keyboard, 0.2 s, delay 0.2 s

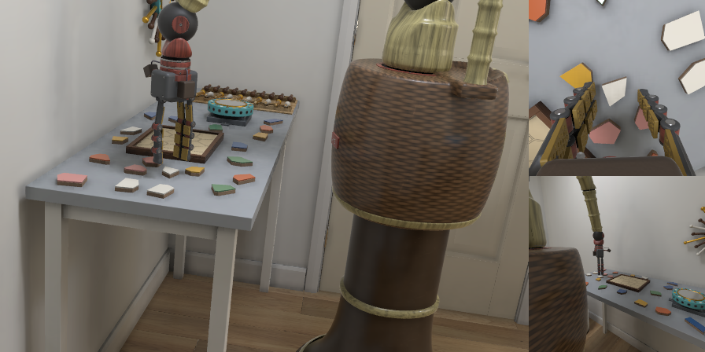R -165 403 1371, 0 100 0, -64 0 -77, 57. Base. Camera 457, 3 30 95, 99 -10 0

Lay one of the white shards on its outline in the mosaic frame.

> a1 f1 w1 q3
